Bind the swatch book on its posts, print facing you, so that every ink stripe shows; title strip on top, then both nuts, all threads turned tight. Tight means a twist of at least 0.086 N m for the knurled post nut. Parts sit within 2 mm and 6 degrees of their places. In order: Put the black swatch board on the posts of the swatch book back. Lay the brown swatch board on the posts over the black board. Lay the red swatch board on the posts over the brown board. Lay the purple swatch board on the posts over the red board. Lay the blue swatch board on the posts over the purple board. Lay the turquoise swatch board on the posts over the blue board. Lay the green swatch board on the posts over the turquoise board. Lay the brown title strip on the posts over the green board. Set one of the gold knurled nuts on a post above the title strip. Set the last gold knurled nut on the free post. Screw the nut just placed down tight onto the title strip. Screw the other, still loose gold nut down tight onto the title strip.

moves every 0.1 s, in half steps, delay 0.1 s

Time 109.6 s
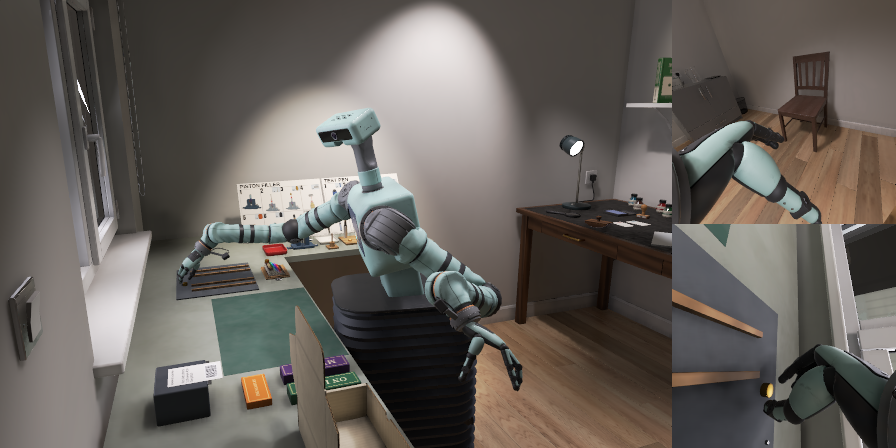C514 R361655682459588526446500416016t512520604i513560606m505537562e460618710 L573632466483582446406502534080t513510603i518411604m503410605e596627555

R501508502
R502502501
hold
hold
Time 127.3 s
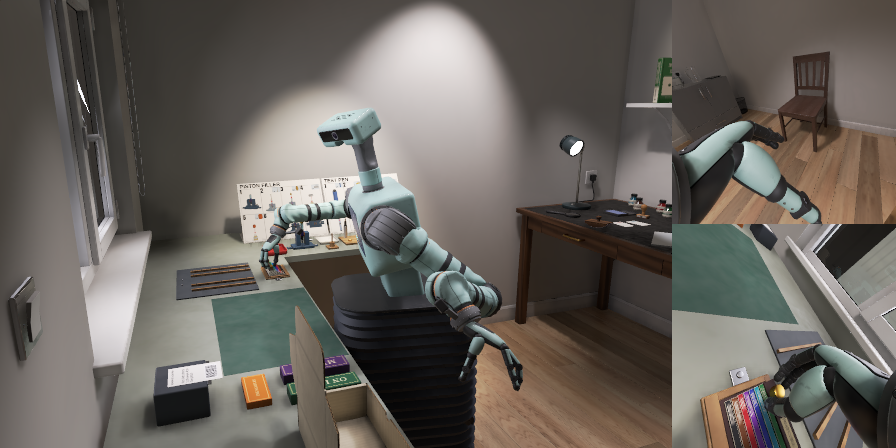C514 R437650704501600501438501421021t513523604i520556605m505557606e517606752 L573632467482582446406502534080t513510603i518411604m503410605e596627555

R501494498498390499500
R500496500498390499500e414504479
R500496500498392499500
R499494498500406500500
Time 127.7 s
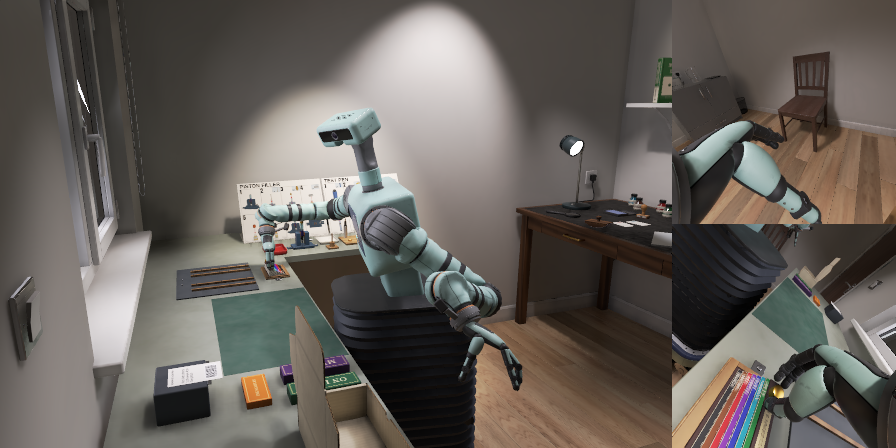C514 R437650704500600500517500401021t513523604i520556605m506557605e501606749 L573632467483582446406502534080t513510603i518411604m503410605e596627555

R501492498500446500500
R502494501
hold
hold
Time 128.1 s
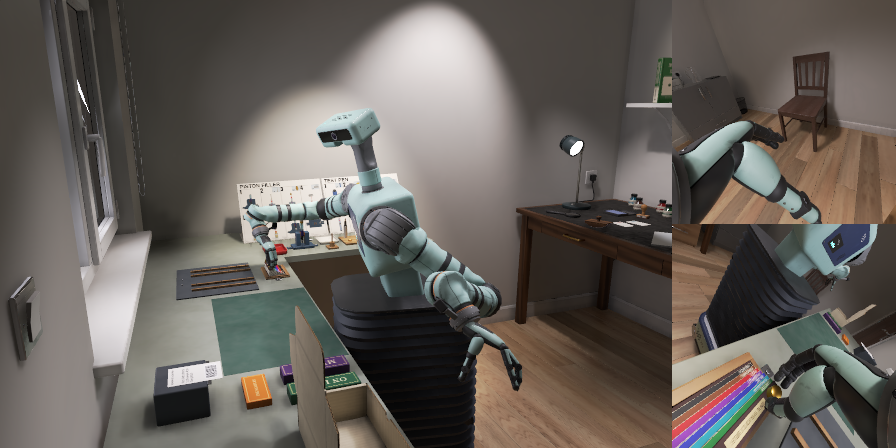C514 R436649704500600500548500413021t513523604i520556605m506557605e491605745 L573632466483582446406502534080t513510603i518411604m503410605e596627555

R501498498t500503500i500497500m500496500
Rt500505500i500496500m500495500
Rm500495500
Rt500499500i500496500m500495500
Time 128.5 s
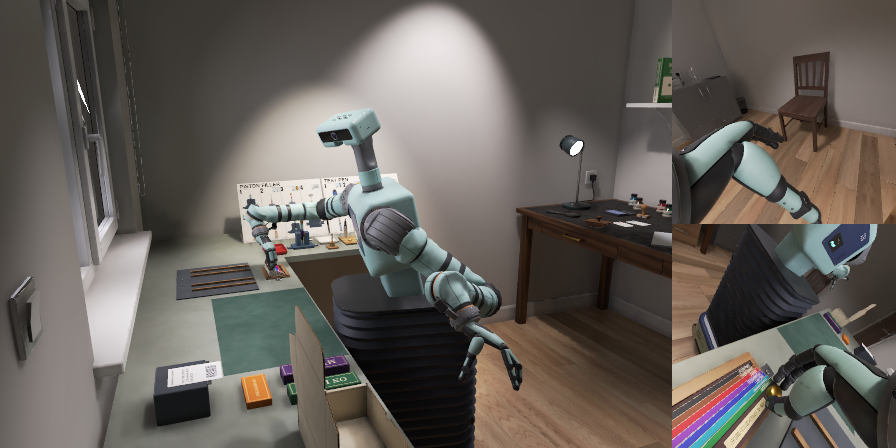C514 R436650704500600500548500412016t513525605i520553605m506553605e490605745 L573632467483582446406502534080t513510603i518411604m503410605e596627555

Ri500496500m500495500
R502498499500508500500i500496500m500495500
R502498499500546500500i500496500m499500500
R502498501502586501500i500496500e569506522
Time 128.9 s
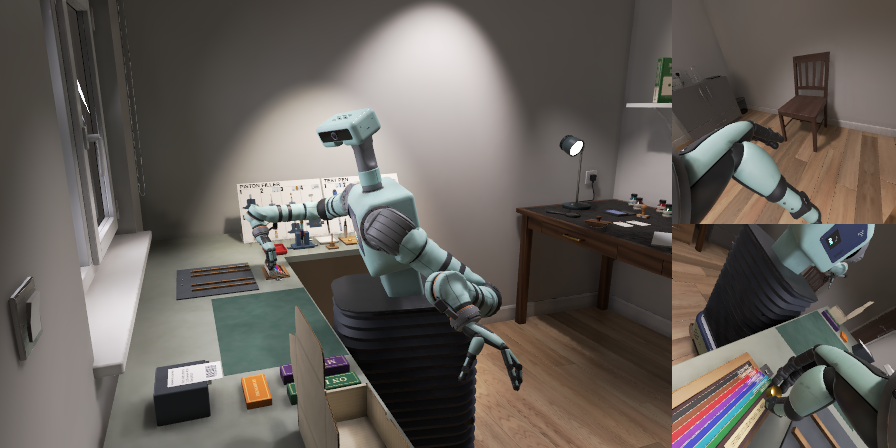C514 R436650703501600500541500409013t513523605i520549605m506549606e491605745 L573632466483582446406502534080t513510603i518411604m503410605e596627555

R501498502502602501500i500495500m500502499
R502496501499606502500t500504499i499499499m500497499
R502498501499608502500t500508498i499498499m500494498e582496518
R500498500499608502500t501512497i498497498m500492497
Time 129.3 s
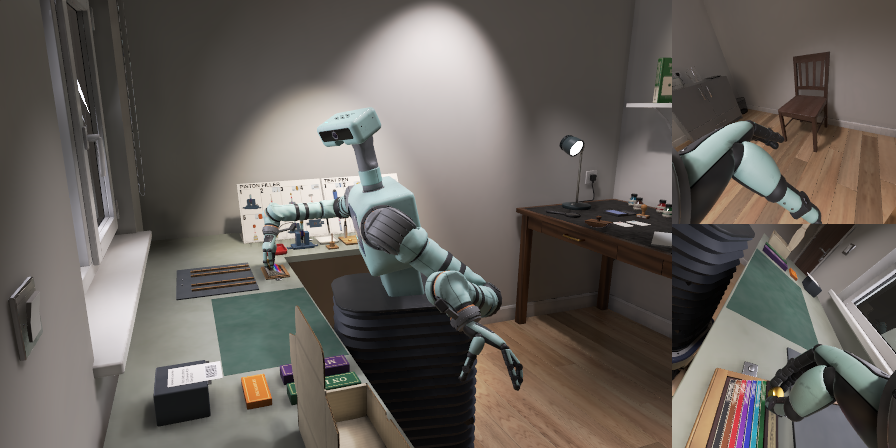C514 R436650704501600501466501406011t513525604i520547605m505551606e507605750 L574632467483582446406502534080t513510603i518411604m503410605e596627555

R500496500499608502500t501510498m500492497e555488510
R502498501499608502500t501508498e537502502
R502498501502608501500m499491497
R502498501502608501500t500507498e491534489
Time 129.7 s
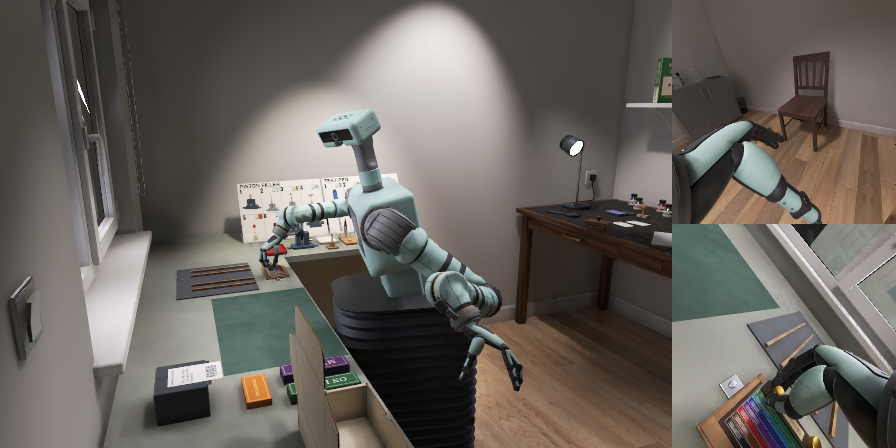C514 R436650703502600500404502471009t513527604i519547605m506551606e518604752 L573632466483582446406502534080t513510603i518411604m503410605e596627555

R501498502501608502500m499490496
R503498503501608502500
R504498501502606501500
R504498501502600501500t499505499m499493497
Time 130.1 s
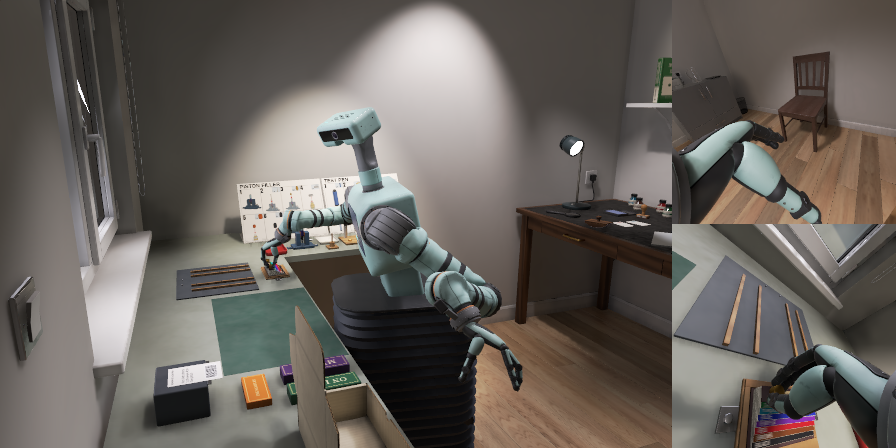C514 R436650704501600499409501542009t514528604i520548605m506551606e511612749 L573632466483582446406502534080t513510603i518411604m503410605e596627555

R502496501502564501500t500502499i500498499m500497499
R502496499502518501500t499500500i500499500m500501500
R506498500501466498500t500499500i500501500m500502500
R506498500501420498500t500498500i500502500m500502500
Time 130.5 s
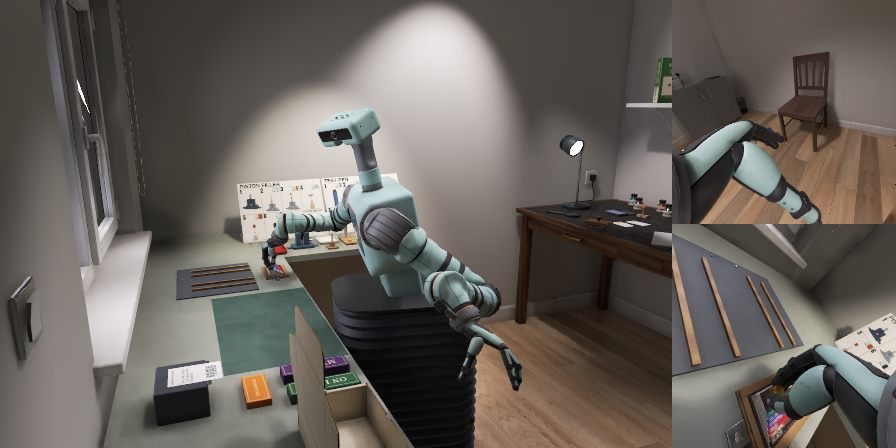C514 R436650704501600499428501569011t514527604i520549605m505552607e500617744 L573632466483582446406502534080t513510603i518411604m503410605e596627555

R504498501499398502500t500497500i499502500m500502500
R502496501499392502500t500497500i499502499m500503500e577456530
R502496501499390502500t500499500m500503500
R500496500499390502500
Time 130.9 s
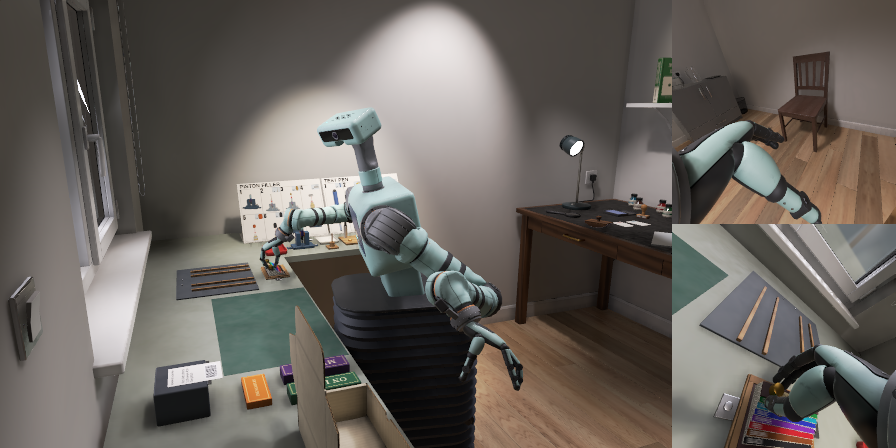C514 R437650704502600500401502490018t514524604i520554605m505556607e518607751 L574632467482582446406502534080t513510603i518411604m503410605e596627555

R498496499498392501500e502456513
R498494501498392501500
R498494501498392501500t499500500i500502500m500501499e461498497
R498494499498392501500t499499500m500500499
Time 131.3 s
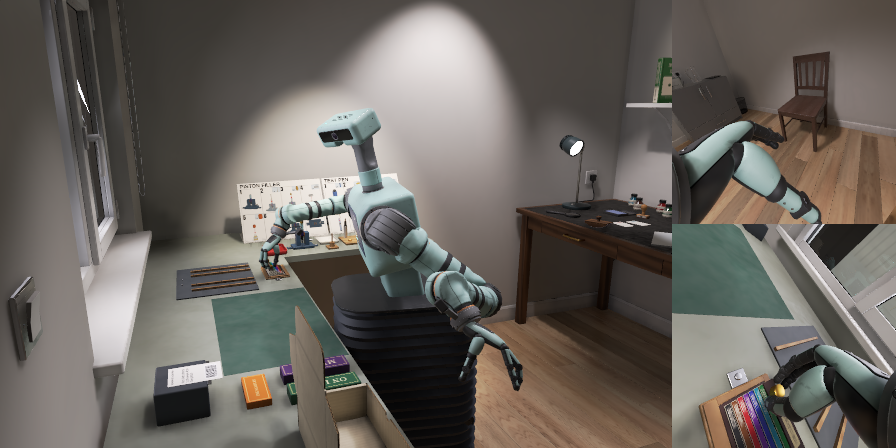C514 R437650704501600501432502426019t514524604i519553605m505557607e517600753 L573632466482582446406502534080t513510603i518411604m503410605e596627555

R500496500498392501500
R500496500498390499500t500501500m500497499e419516479
R501494498498390499500t500504501i501497501m500494500
R499494498500394500500
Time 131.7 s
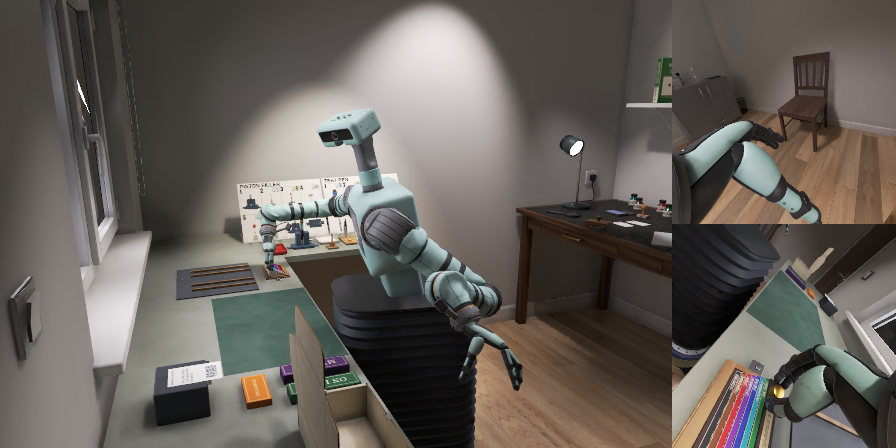C514 R437650704500600500519500402018t513524604i520555605m505554605e498604748 L573632467483582446406502534080t513510603i518411604m503410605e596627555

R498494499500430500500t500504500i500496500m500495500
R501494498500474500500t500499500i500494500m500494500
Ri500494500m500499500
R504496501500504500500i500494499
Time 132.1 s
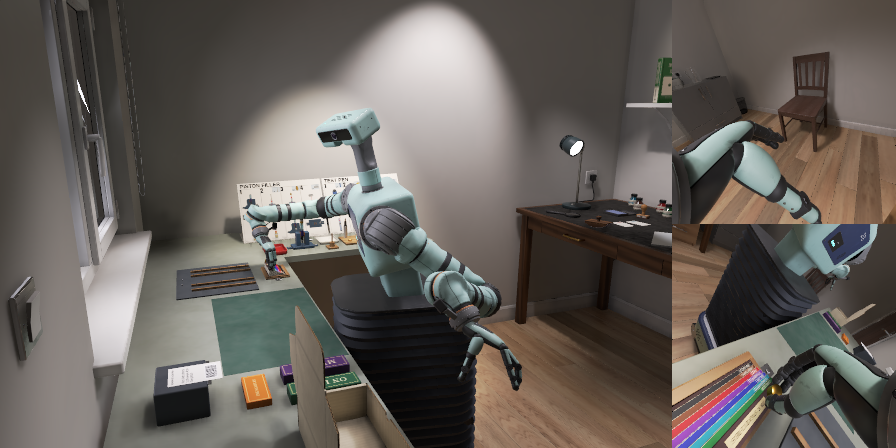C514 R436650704500600500548500412013t513525605i520550606m505550606e491604746 L573631466483582446406502534080t513510603i518411604m503410605e596627555

R502498501500536500500t499503499i500496499m500498499
R501498498502578501500t500507498m500495498
R502496501502600501500t501512497i499496499m500493498e580498525
R502496501500606500500t502514496i498495498m500493497
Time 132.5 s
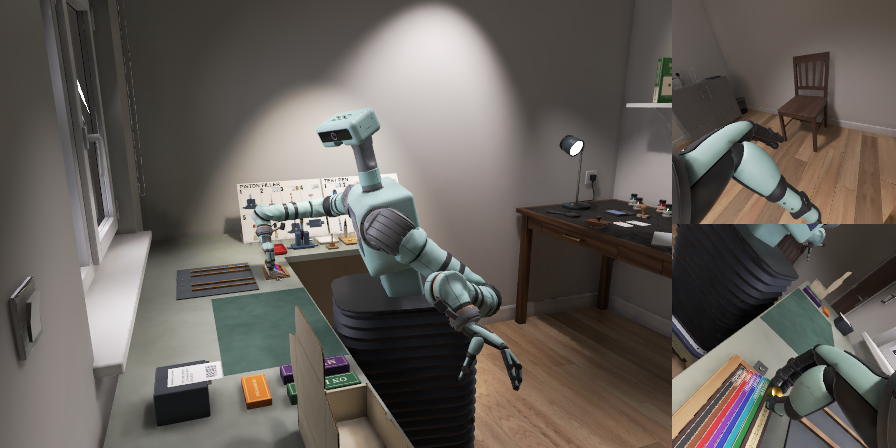C514 R436650704500600501510501401011t512525605i521547605m506549606e497603748 L573631466483582446406502534080t513510603i518411604m503410605e596627555

R502498501499608502500m499493497
R502498501499608502500t502512497e572474519
R502498501499608502500t502511497m499492496e553476511
R502498499500608500500
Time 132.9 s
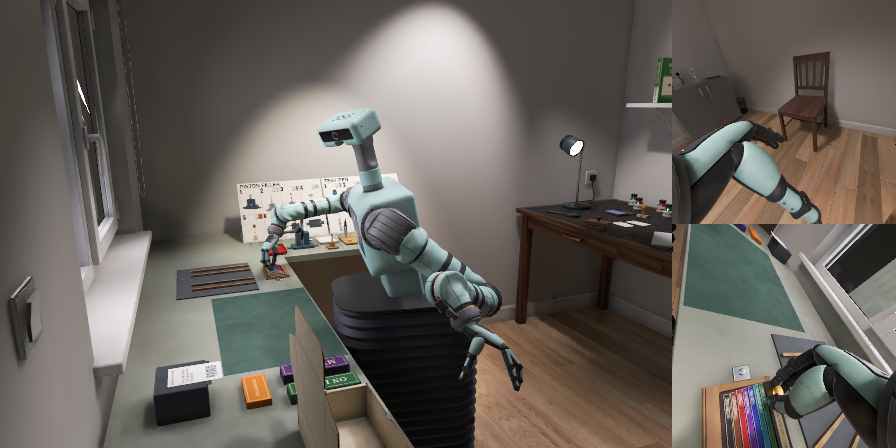C514 R436650704501600501434501425009t513527604i520547605m505550606e513599753 L573632466483582446406502534080t513510603i518411604m503410605e596627555

R502498499500606500500e517514499
R502498499501608502500
R502498501501610502500
R502496501501608502500
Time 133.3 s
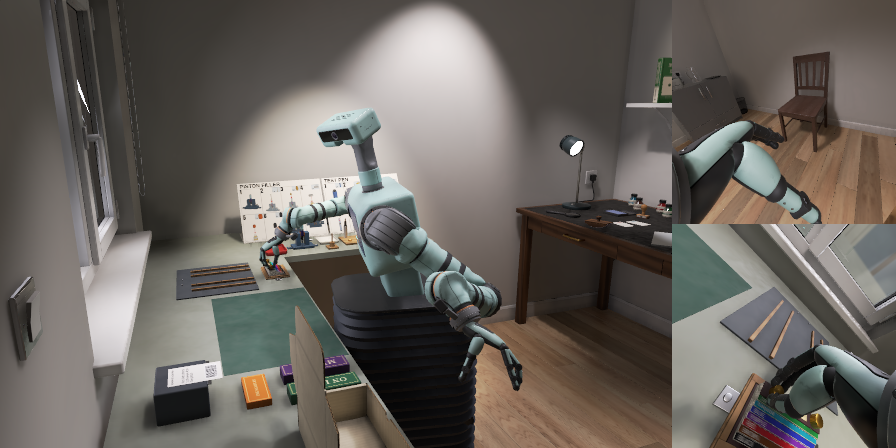C514 R436650704502600500400502508009t513528604i520548605m505550606e514604752 L573632466483582446406502534080t513510603i518411604m503410605e596627555

R504498499502608501500e426558468
R504498499502606501500t500508498m500493497
R502496499504570501500t500503499i499497499m500497499
Rt499499500i500499500m500501500
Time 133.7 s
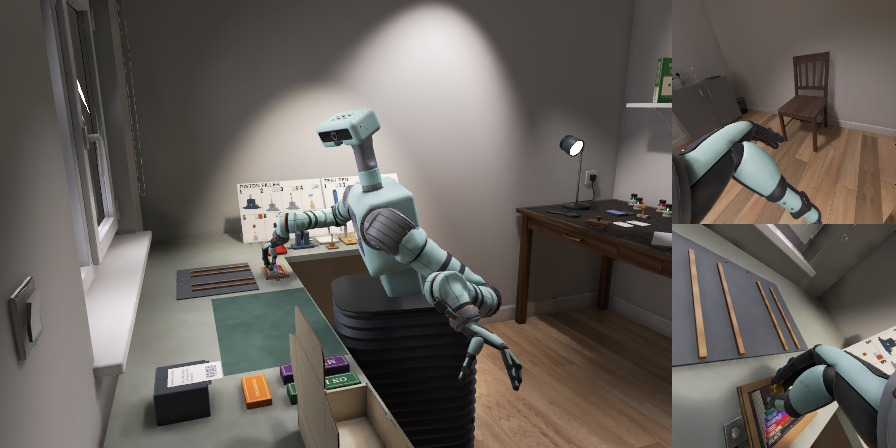C514 R436650704500600500430500571009t514528604i520548606m505551606e499613745 L573632466483582446406502534080t513510603i518411604m503410605e596627555

R504498499501470498500t500499500i500501500
R506498502499420498500t500498500i500502500m500502500
R504496501500396500500t500497500m500502500
R502496499499390502500t500495500i499503499m500505499
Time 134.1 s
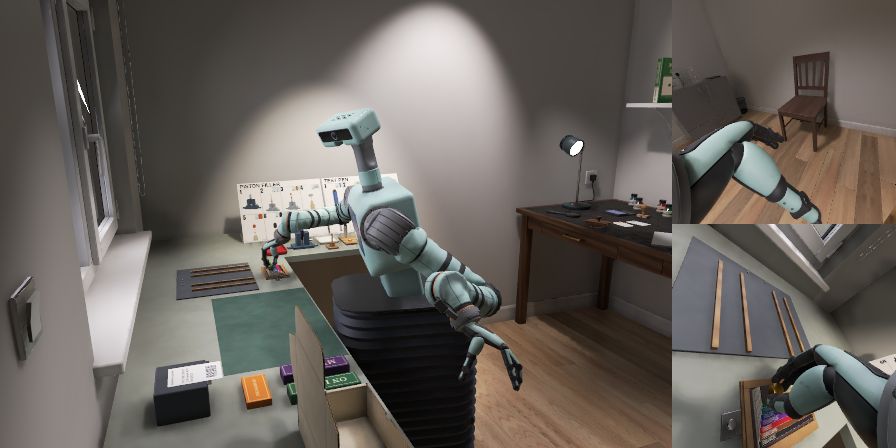C514 R437650704502600500405502531015t514525604i521552606m505553606e510608750 L574632467483582446406502534080t513510603i518411604m503410605e596627555

R501498498498388501500t499497500i499505499
R500496500498390501500i499505499e530442517
R499496502498392501500m500501500
R497496503499394502500i500501500m500499500e480474503
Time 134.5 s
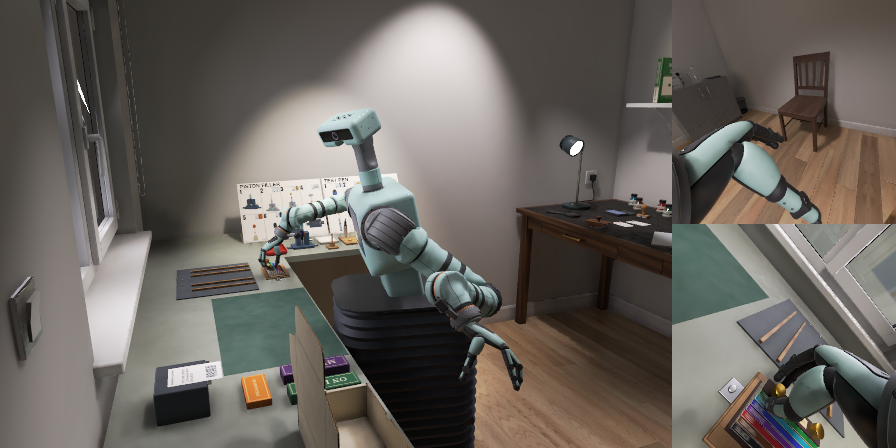C514 R437650703502600501413502450022t513522604i520557605m505557605e517595754 L573632466482582446406502534080t513510603i518411604m503410605e596627555

R497494503497394503500i500499500
R498494499496392501500
R499494498498390501500
R499494498498390499500
